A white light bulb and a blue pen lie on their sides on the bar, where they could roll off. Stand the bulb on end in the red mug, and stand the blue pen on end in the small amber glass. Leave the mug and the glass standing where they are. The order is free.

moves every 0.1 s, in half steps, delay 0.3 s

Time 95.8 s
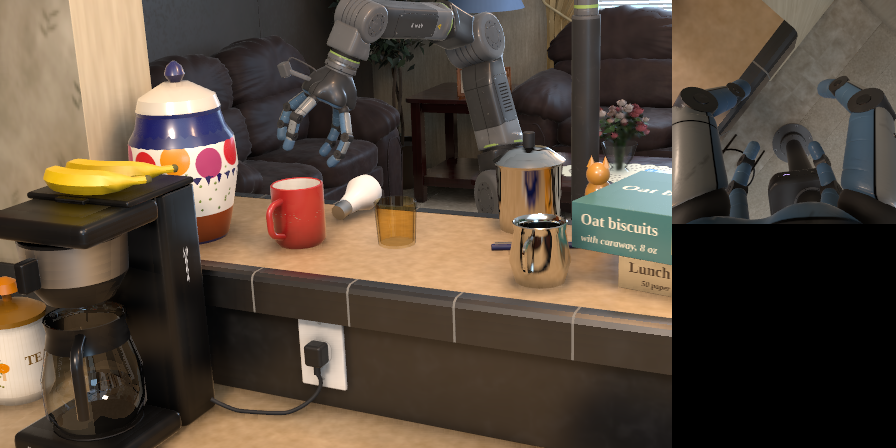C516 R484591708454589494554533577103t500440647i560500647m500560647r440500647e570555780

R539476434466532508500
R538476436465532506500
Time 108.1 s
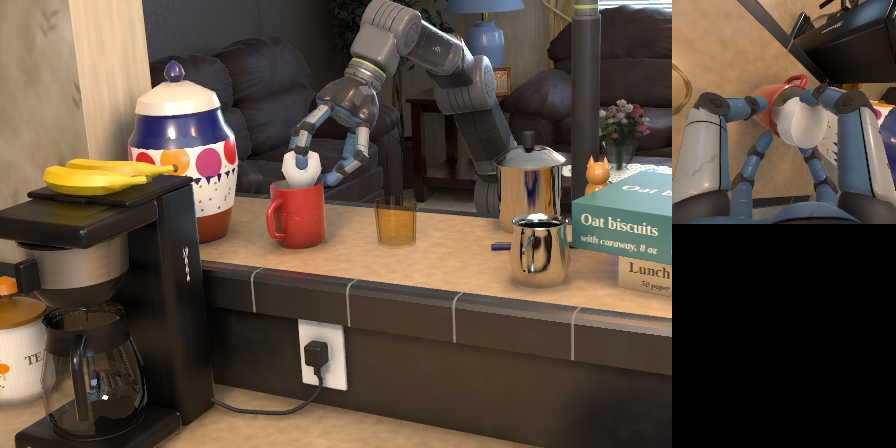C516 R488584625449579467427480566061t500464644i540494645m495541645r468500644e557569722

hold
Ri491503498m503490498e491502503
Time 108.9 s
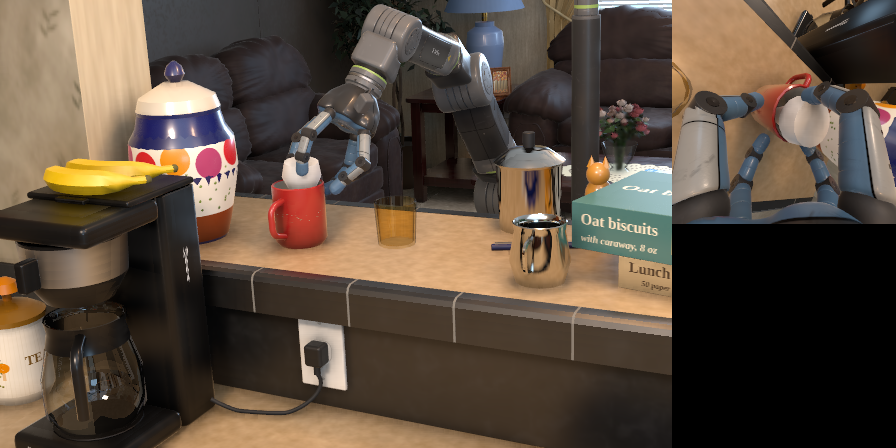C516 R488586625449580467427480566073t500455646i545495646m498545646r459500646e556569724

Rm500501500
hold
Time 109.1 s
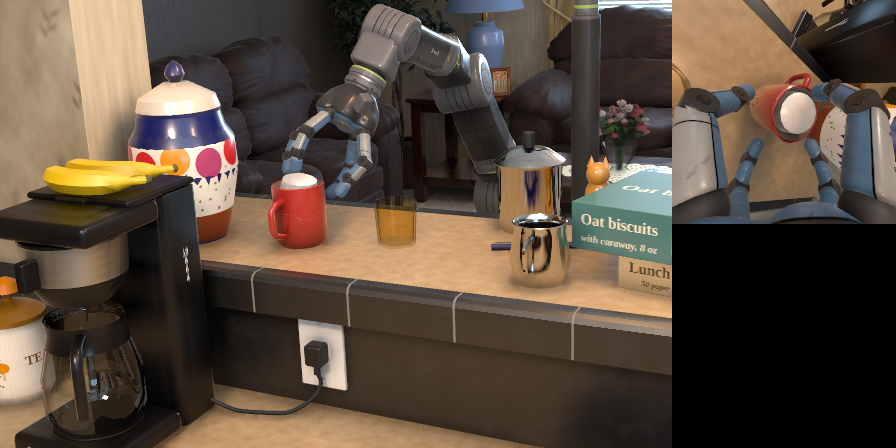C516 R488586625449580467427480566093t500445646i554499646m500554647r447500647e556569724

R502498501t500503500i497500500m500497500r503500500
R503492503t500509500i491500500m500492500r508500500
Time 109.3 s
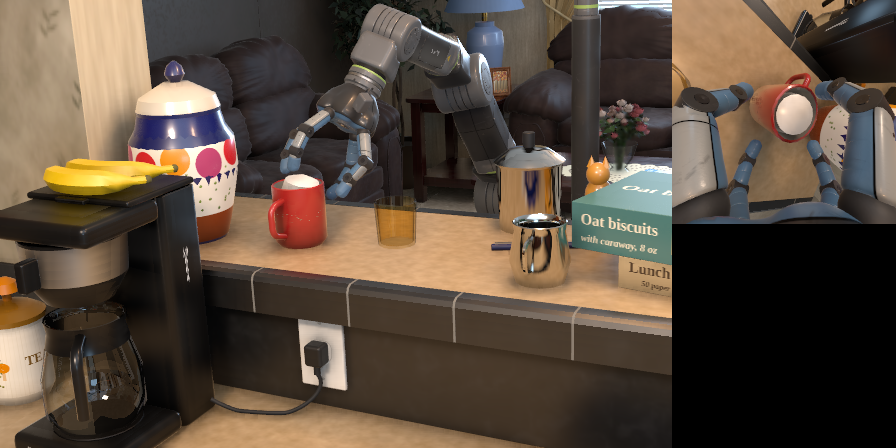C516 R488586625449580467427480566097t500444646i557500646m500557647r444500647e556569724

R509484505t500512500i488500500m500488500r512500500
R519466508t500512500i488500500m500488500r512500500
R536452507t500512500i488500500m500488500r512500500
R559448499500498500500t500512500i488500500m500488500r513500500
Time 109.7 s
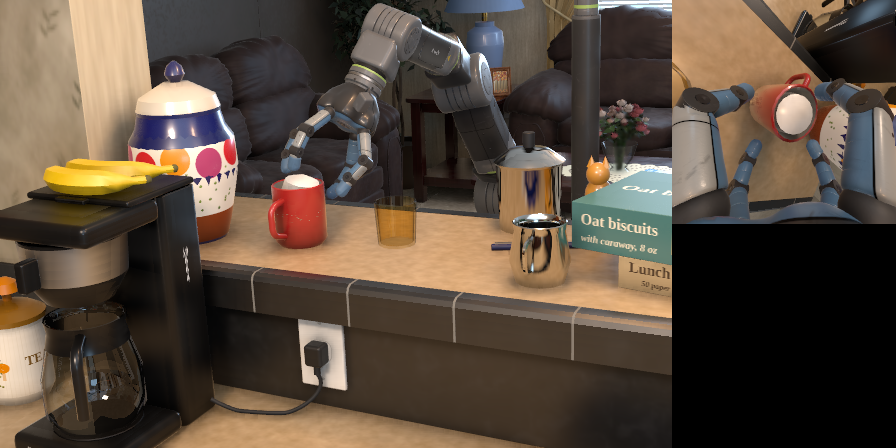C516 R488586625449580467427480566091t500447646i554500646m500554647r447500647e556569724

R581454487498496499500t500512500i488500500m500488500r513500500
R591468477494490498500t500505500i490500500m500490500r506500500
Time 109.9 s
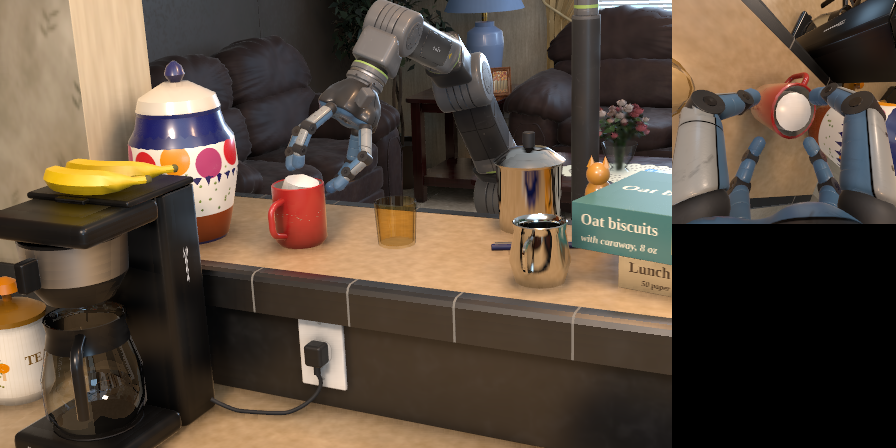C516 R490583626449580467427480566072t500457646i545500646m500545647r456500647e557568724

R590482473489482497500t500504500i495500500m500495500r506500500
R582494473481474492500t500501500r503500499
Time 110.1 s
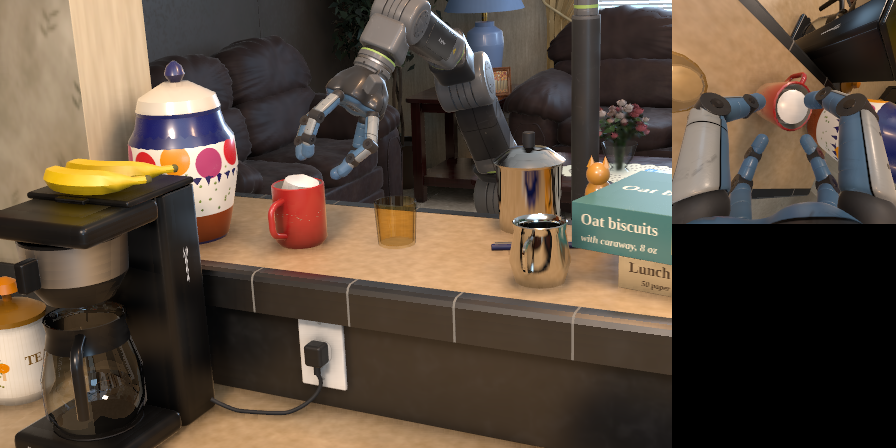C516 R493579626449579467427480565061t500463646i539500646m500540647r461500647e558568723

R573502474476466489500t500506499i494500498m500493498r510500497e508464569
R566506476475464486500t500501500i497500499m500497499r503500499e494472569
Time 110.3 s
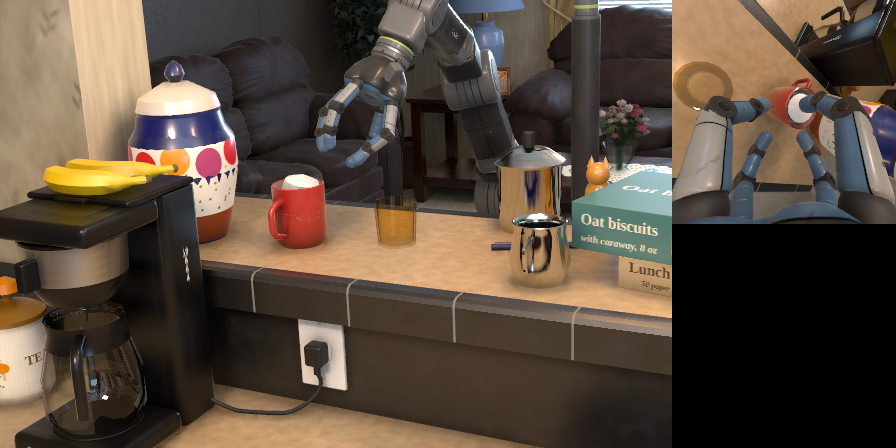C516 R503575624451579464425482563047t500469646i532500647m500532647r468500647e562566725

R562508475476462482500t500505498i491500497m500491497r508500497e483482562
R562508475479460481500t500498500i502500501m500502501r496500501e475490549
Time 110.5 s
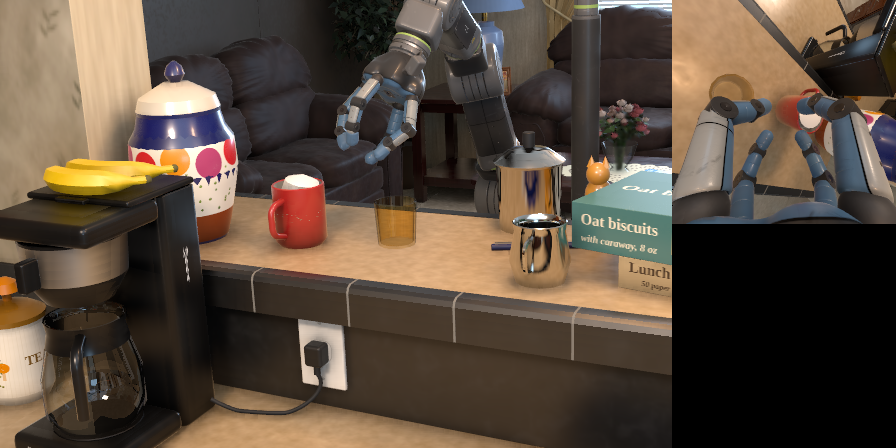C516 R509575622454578458421485560046t500470646i531500646m500531647r469500647e563564728

R558508474482460478500t500498501e466500538
R558510474482460476500r495500502e453508525
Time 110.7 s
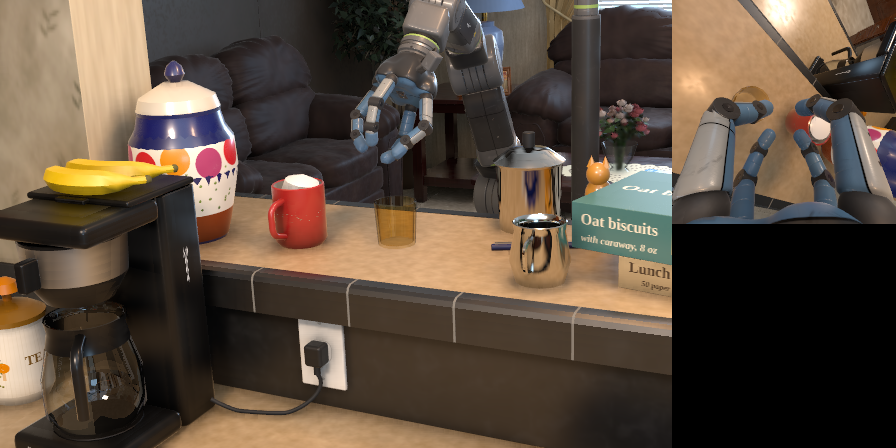C516 R516575619464576446413494550039t500472646i528500645m500528646r474500645e562560736

R556512473485460474500e439520515
R556514473487460473500e428530503
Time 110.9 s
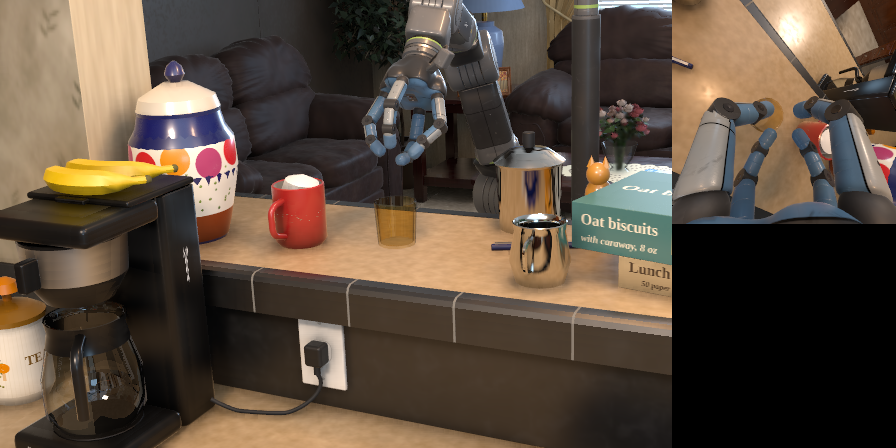C516 R522576617475574438408502539038t500473645i526500645m500526645r474500645e559560740

R554514475490462472500e421540491
R552516474494462471500e420552476
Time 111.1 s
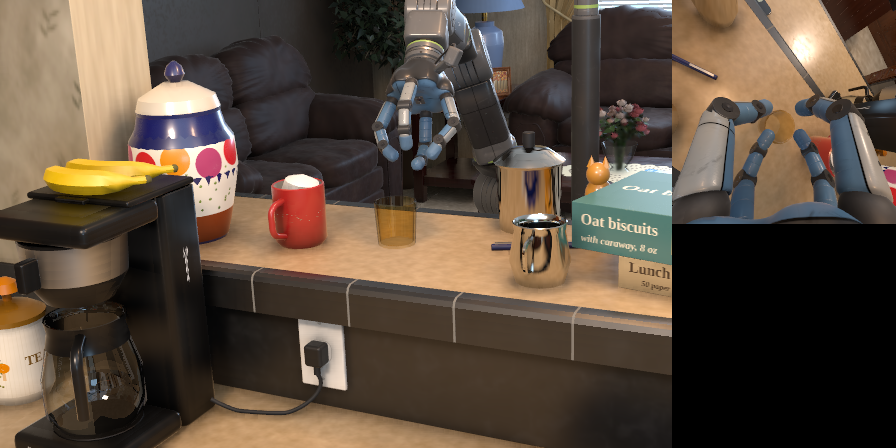C516 R526576615485573433405508531042t500471647i529500646m500529646r471500646e557560741

R550516473497462470500e420564461
R548520473499462470500e425574444
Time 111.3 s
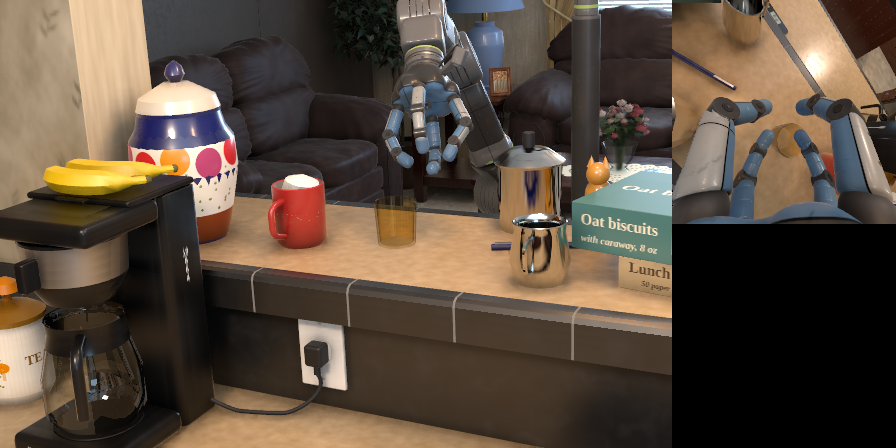C516 R531578612498571429403517519043t500470647i529500646m500529646r471500646e552562741

R548522473501462469500e437582431
R548524473505462470500e455586415
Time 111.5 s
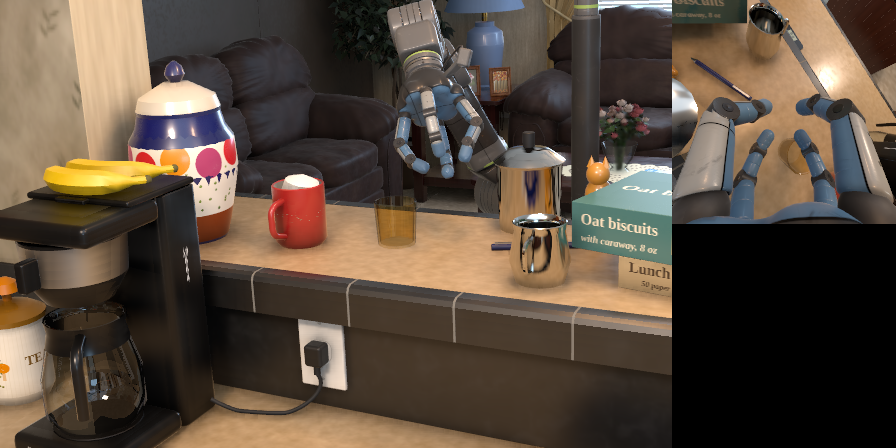C516 R537579610515568429404527505043t500470647i529500646m500529646r471500646e542569738

R546526472507462471500e477586403
R544534472510464474500e499580401
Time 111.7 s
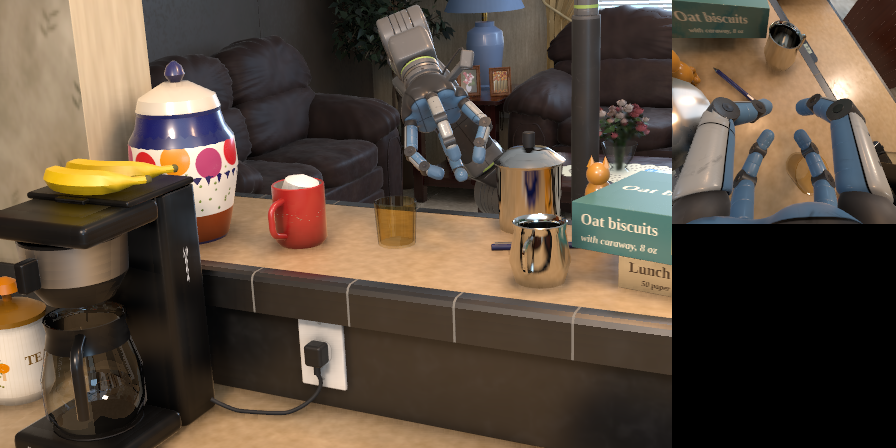C516 R542581608529566431407536494043t500470647i529500646m500529646r471500646e536576733

R539540474509468478500e516570407
R534538479509476484500e517552430
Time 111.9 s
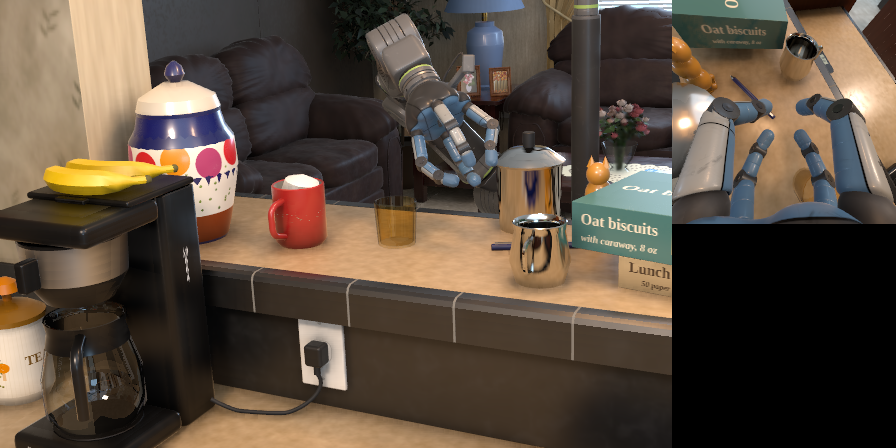C516 R545582606539565434410542487043t500470647i529500646m500529646r471500646e534579729

R523530486e511536457
R513518491503494497500
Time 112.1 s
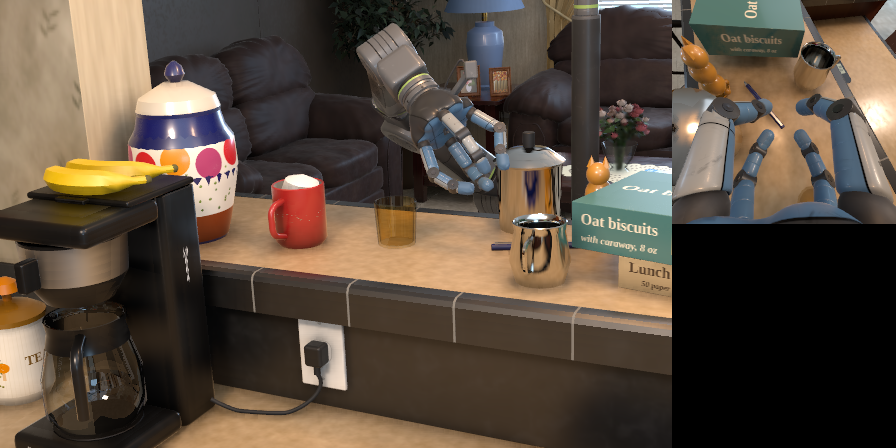C516 R551585603554562443417551477043t500470647i529500646m500529646r471500646e534590717

R506508495501498498500
hold
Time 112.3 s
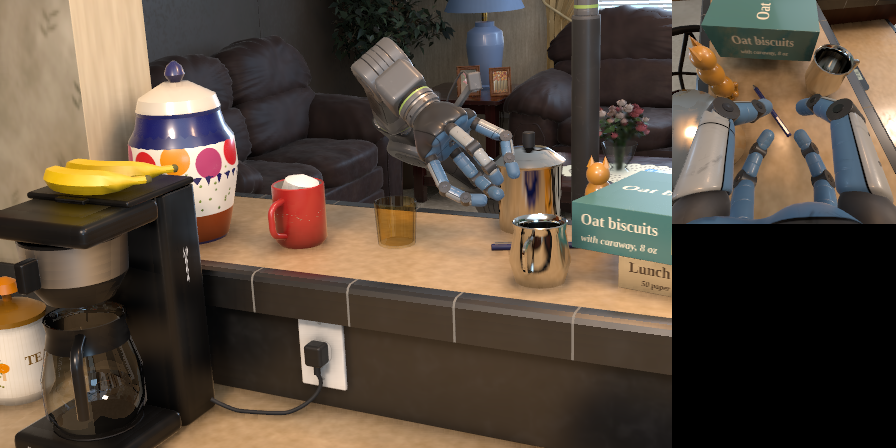C516 R553588602560561448421555473043t500470647i529500646m500529646r471500646e535592714

hold
R500500500
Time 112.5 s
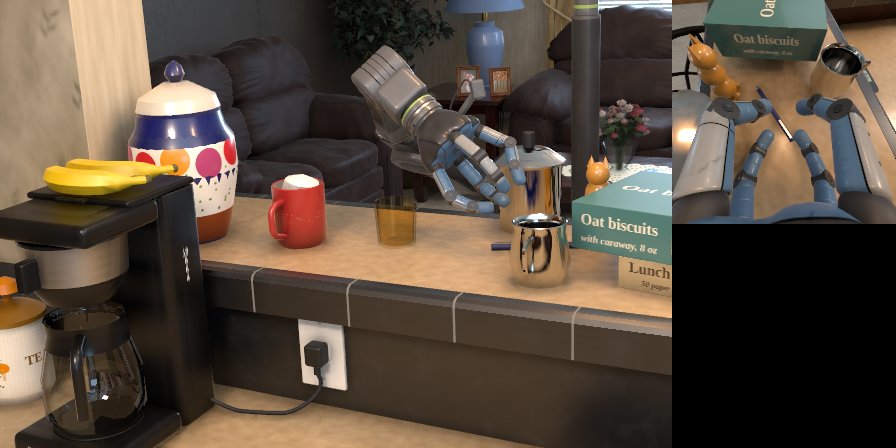C516 R554590601562561450422556472043t500470647i529500646m500529646r471500646e535594712

hold
hold
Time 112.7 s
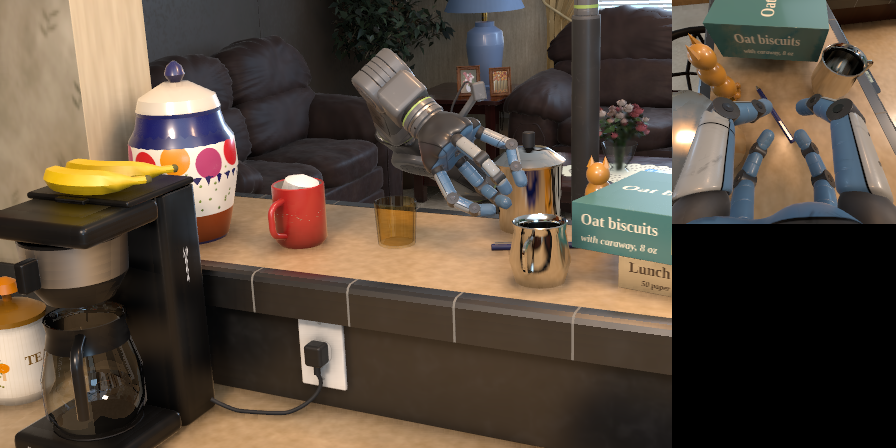C516 R555590601562560450423557472043t500470647i529500646m500529646r471500646e535594711

R502508499
R506518495e487514500
R512536489e479526500
R515548486e477532501
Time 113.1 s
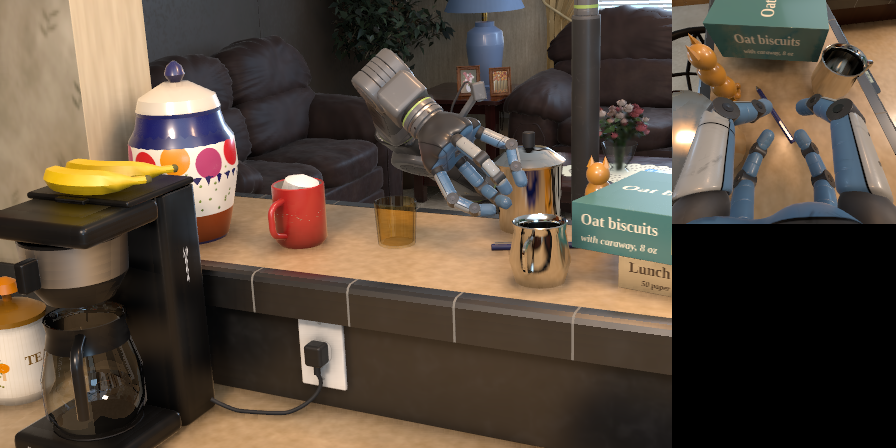C516 R555590601562560450423557472043t500470647i529500646m500529646r471500646e535594711

R517554484
R514550488
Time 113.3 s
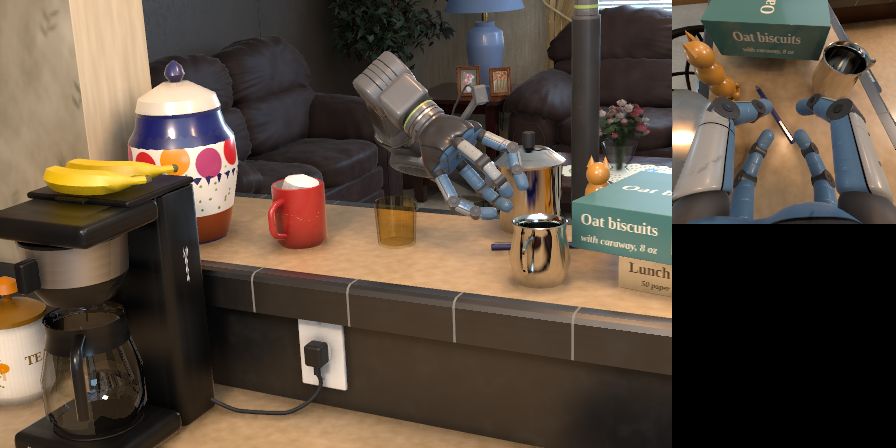C516 R555592601562560450422556472043t500470647i529500646m500529646r471500646e534595711

R511542491
R506534494
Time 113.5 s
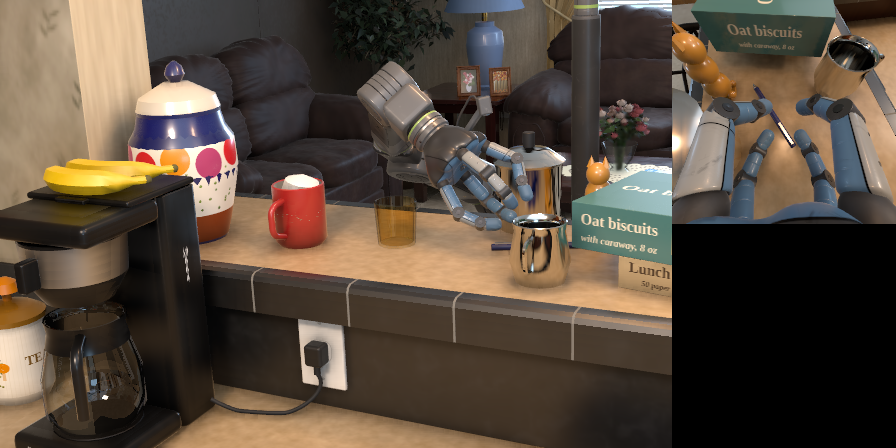C516 R557596599562560450423557472043t500470647i529500646m500529646r471500646e532598711

R503522497
R502514499
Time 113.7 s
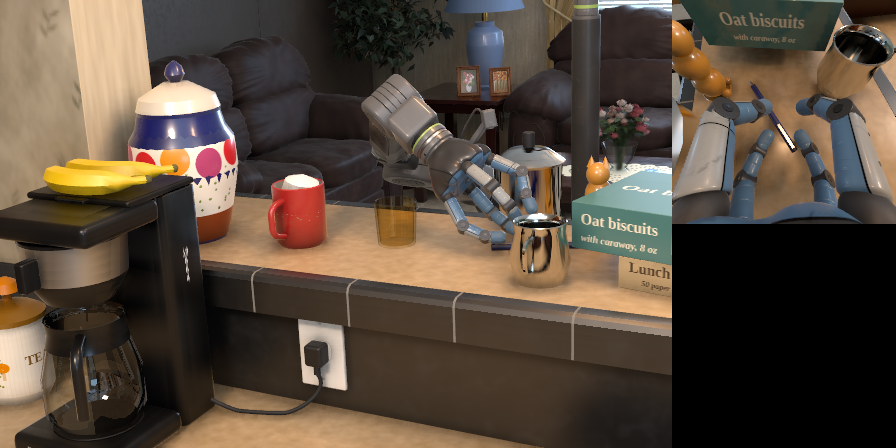C516 R558600598562560450423557472043t500470647i529500646m500529646r471500646e530600712

R500508500
hold
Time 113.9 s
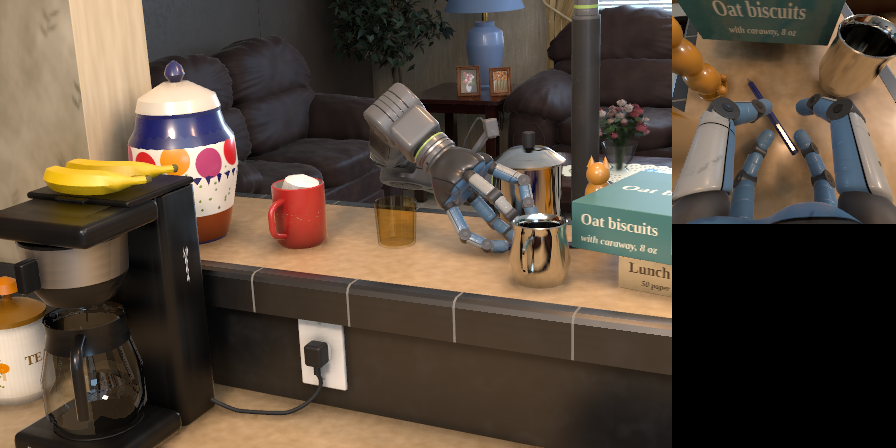C516 R559603598562560450423556472043t500470647i529500646m500529646r471500646e529601712

Rr498501501
Rm498502501
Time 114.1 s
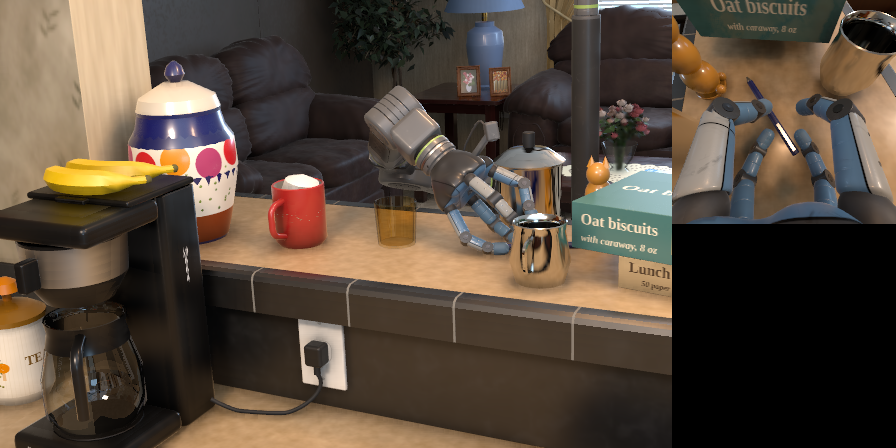C516 R559604598562560450423556472042t500470647i529500646m501529646r472499646e528602713

Rr497502501
Rt500503500i498500501m498499501r501502501
R500506500t500505500i496500500m498496500r504502500
R500508500t500505500i495500500m498496500
R498510501t500505500i494500500m498495500r505501500
R497510503t500505500i495500500m499496500r504501500
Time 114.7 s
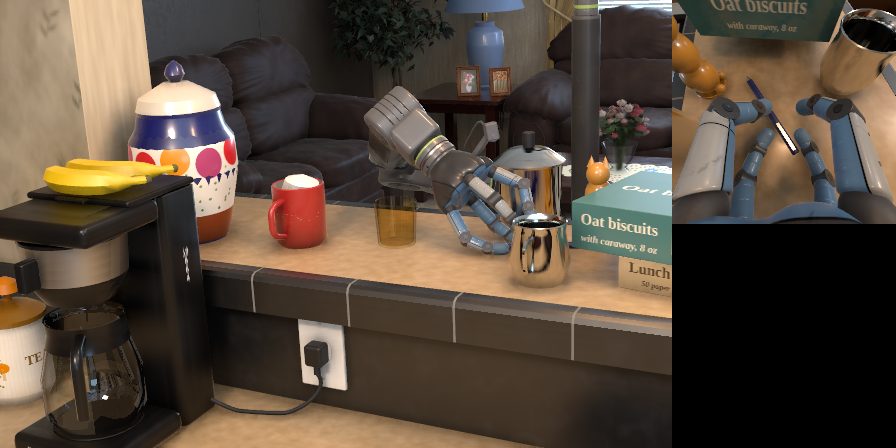C516 R559604598562560450422556472041t500471647i529500647m502528646r472498646e528602713

R495510503t500505500i495500500m498496501r504502501
R495510503t500505500i494500500m498496501r504502501
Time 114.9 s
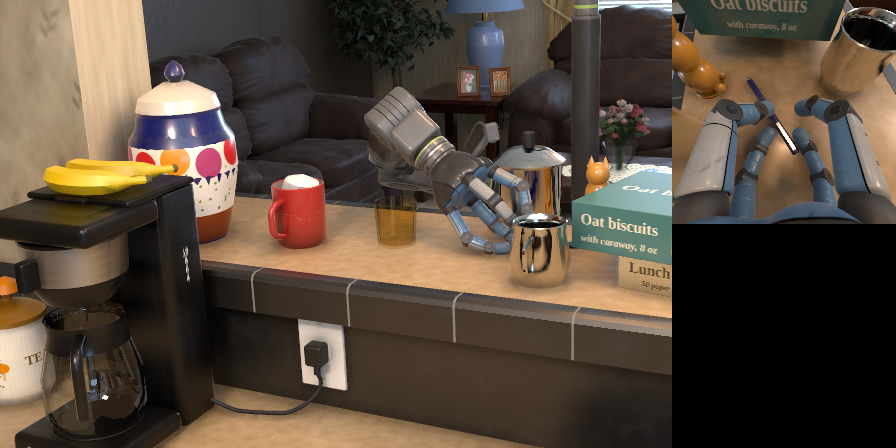C516 R559604598562560450422556472034t500475647i526500647m501524646r476499646e528602713

Rt500505500i495500500m498496501r504502501
Rt500505500i494500500m498495500r505502500
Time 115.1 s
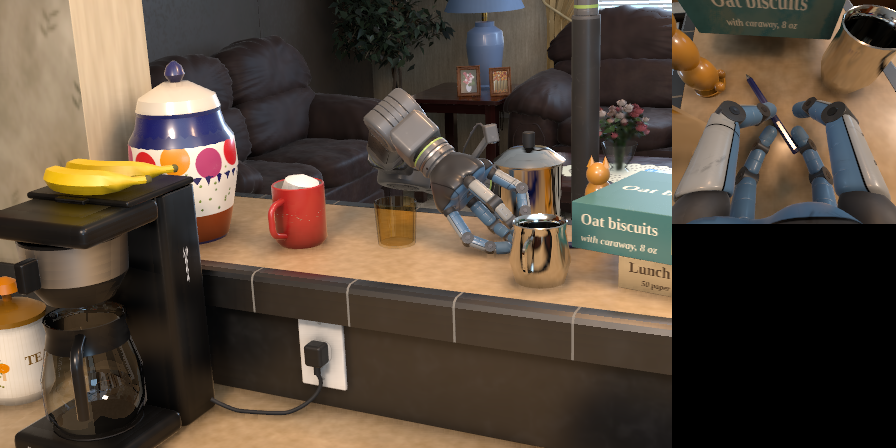C516 R558605598562560450422556472028t500478647i523500647m502521646r479498646e528602713

Rt500505500i494500500m498495500r505503500
Rt500505500i494500500m497495500r500503500
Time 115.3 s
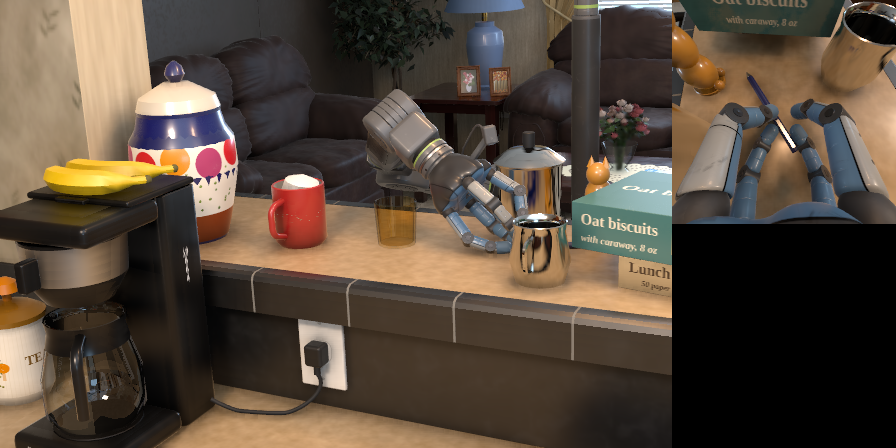C516 R558605598562560450422556472022t500481647i521500647m502518646r482498646e527603714

Rt500505500i494500500m498500500
Rt500505500i494500500
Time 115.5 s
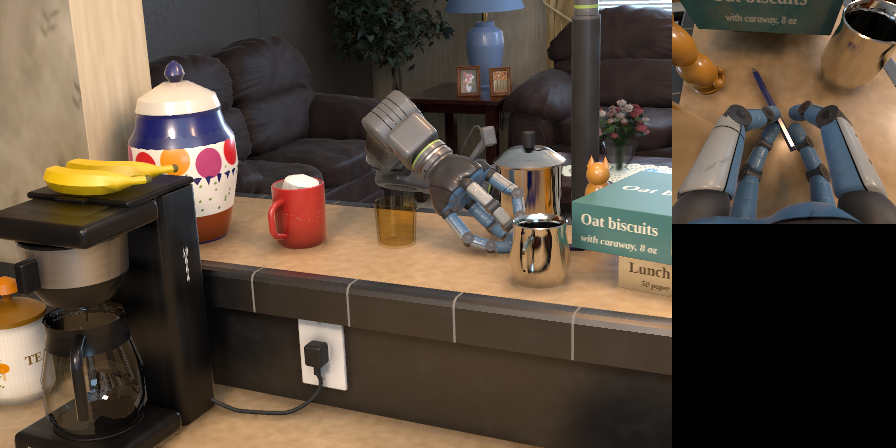C516 R558606598562560450422556472015t500484647i517500647m502515647r485497647e527603714

R500498500t500506500i494500499m498501499
R499492502t500506499i493500499
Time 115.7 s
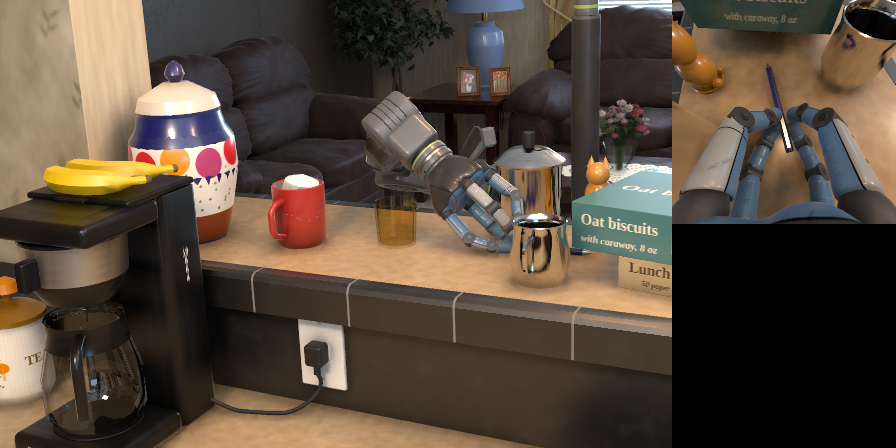C516 R558606598562560450422556472011t500487647i514500647m502514647r486498647e527603714

R497478503t500502499i496499498m498496499r503502499
R494462506t500502498i494499497m498493498r506502498
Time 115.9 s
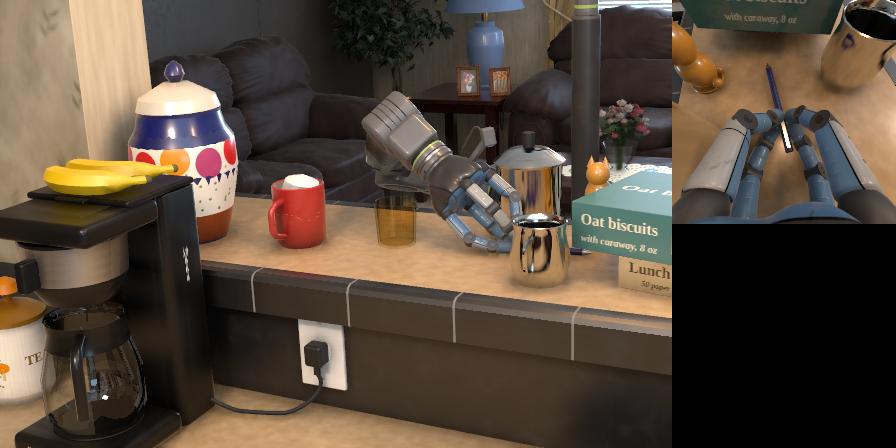C516 R558606598562560450423557472008t500490647i510501647m502514647r486498646e527603714

R489448509i495498496
R486442512t500502498m499494497
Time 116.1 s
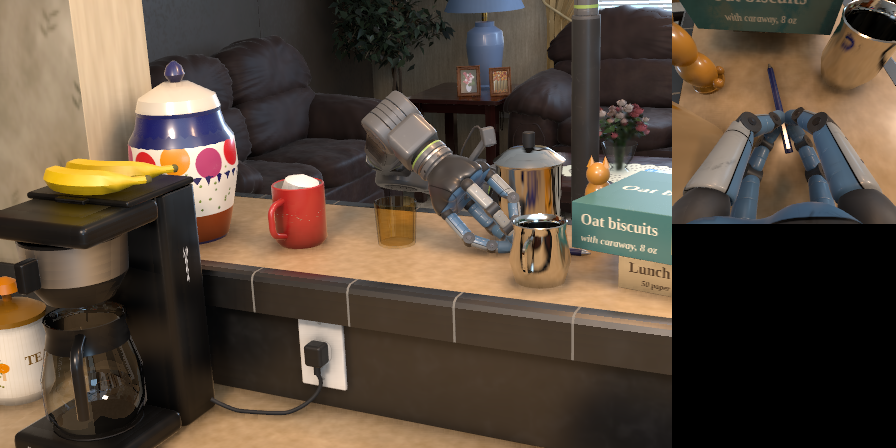C516 R558605598562560450423557472007t500492647i509501648m502515647r485498647e527603714

R488448511
R491462508
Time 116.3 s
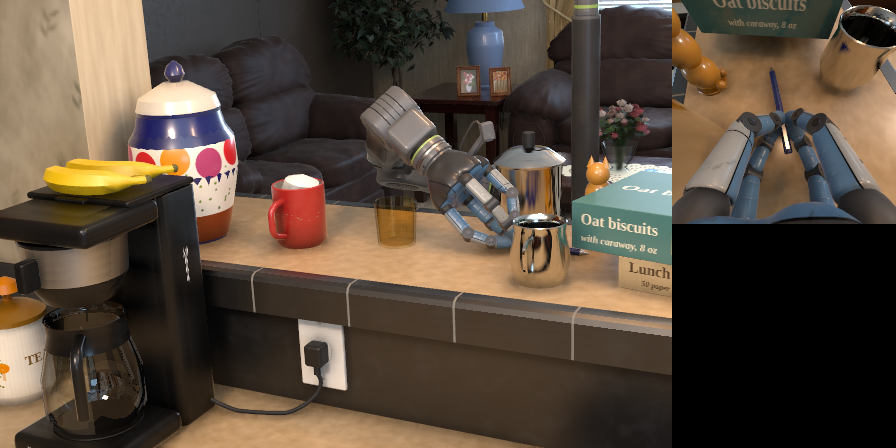C516 R557602599562560450423557472005t500492647i508502647m501514647r486498647e529601713

R494480505
hold
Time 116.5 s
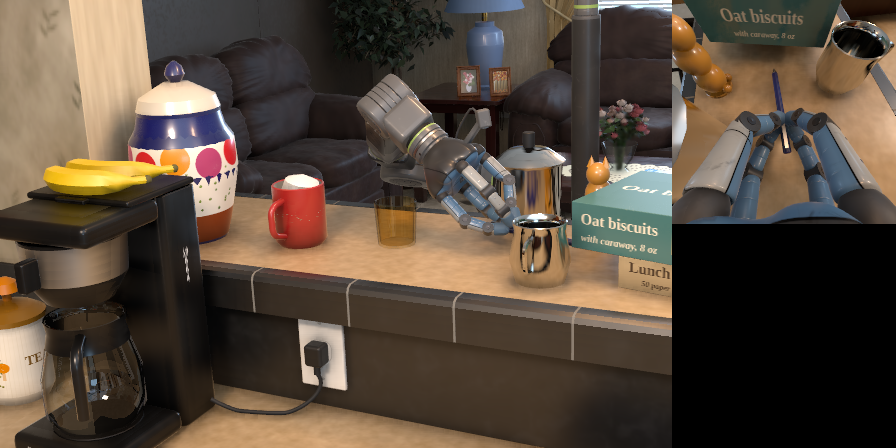C516 R556597600562560450423557472005t500492646i509501646m502513647r486498647e531599712

hold
Ri496499498
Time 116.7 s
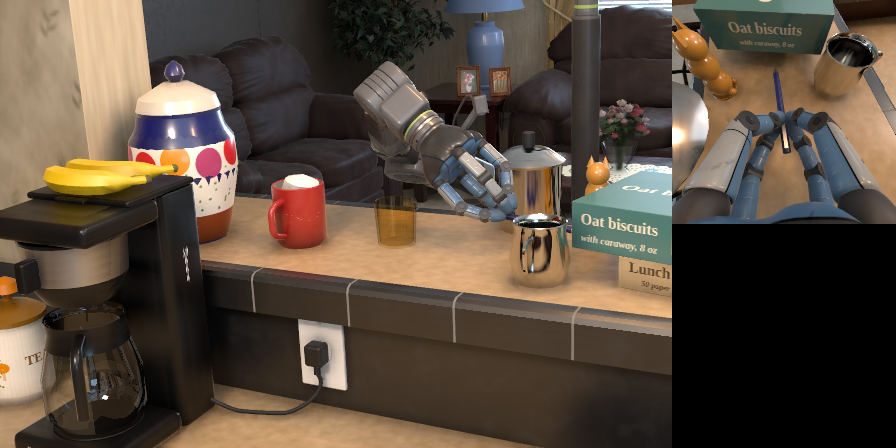C516 R555594601562560450423557472005t500492646i509501646m502513646r486498647e532598712

hold
R500498500
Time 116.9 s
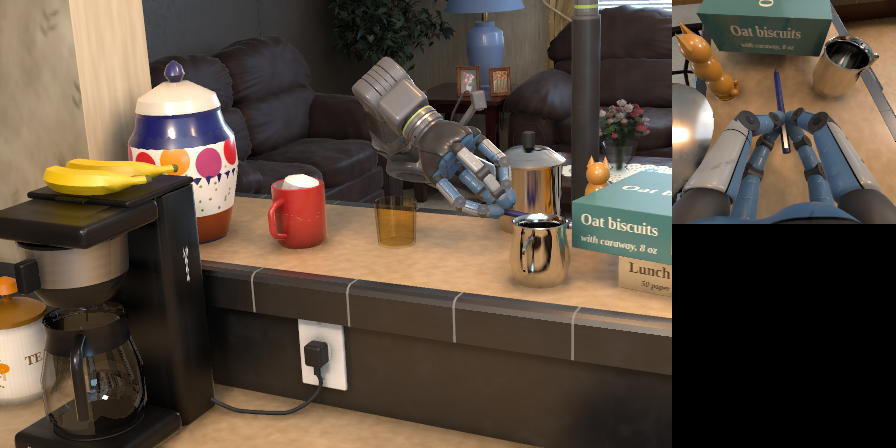C516 R555593601562560450423557472005t500492646i509501646m502513646r486498647e532597712

R498490499496500505500
R497478503491498510500i496500498
R491460508482498518500t500502499
R486446512475498526500
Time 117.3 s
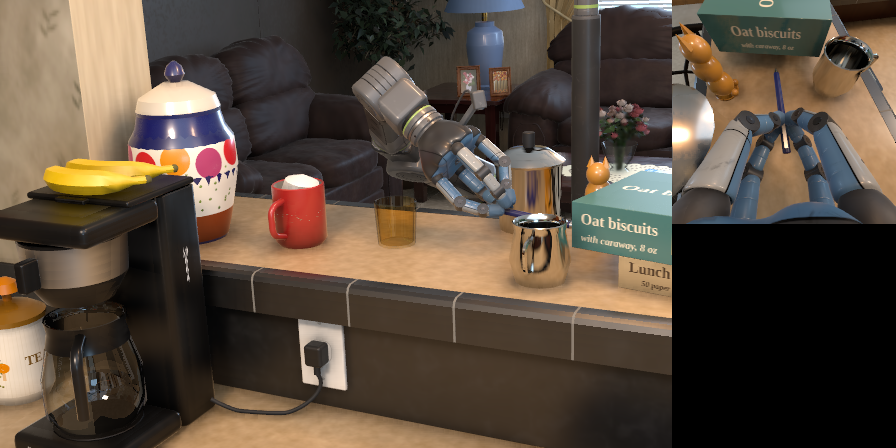C516 R555593601562560450423556472005t500492646i509501646m502513646r486498647e532597712

R482440519471498533500
R477444522470498537500
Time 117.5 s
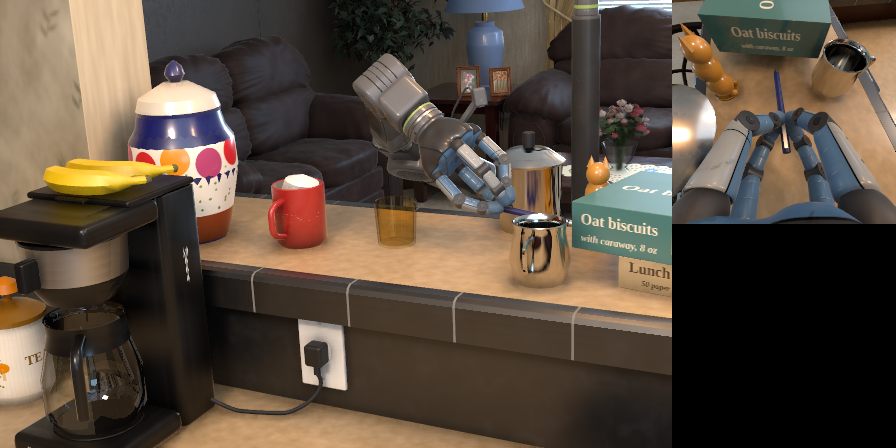C516 R554591601560561448421553469005t500492646i509501646m502513646r486498647e532596713

R472452525472496537500
R469456526471496539500
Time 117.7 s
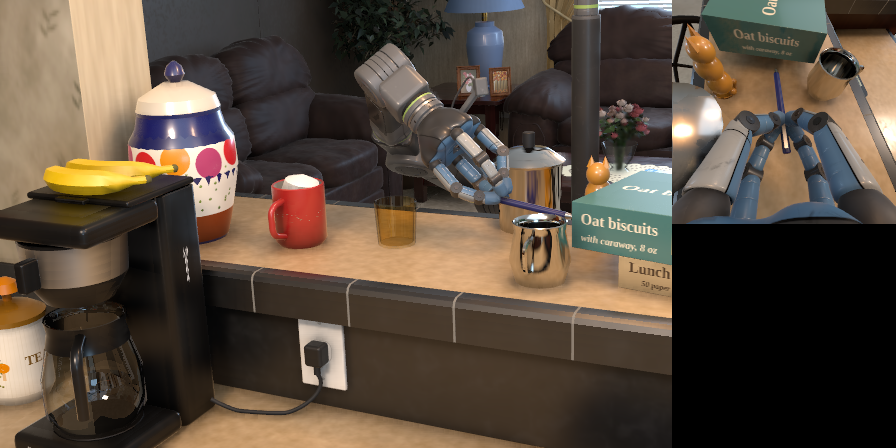C516 R553587602557561445418547466005t500492646i509501646m502513646r486498647e532594714

R468460528475496542500t500501499
R466464529476498543500
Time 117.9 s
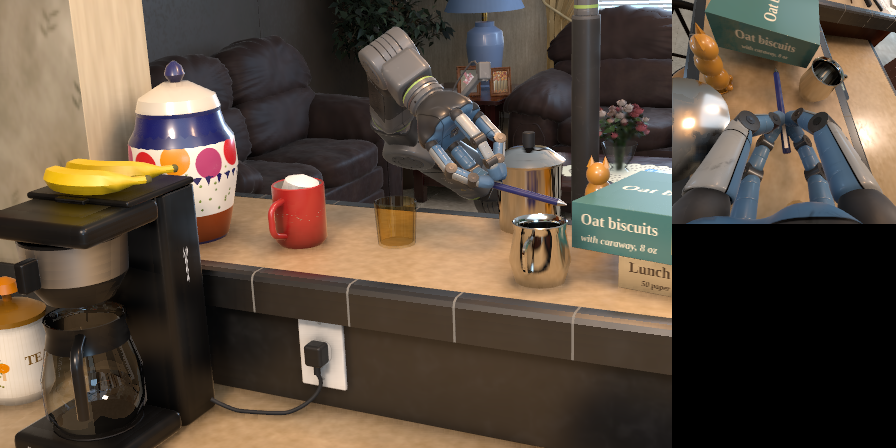C516 R551582603551562440414535462005t500492646i509501646m502513646r486498647e531591718

R468468530480496544500
R466472529482496545500
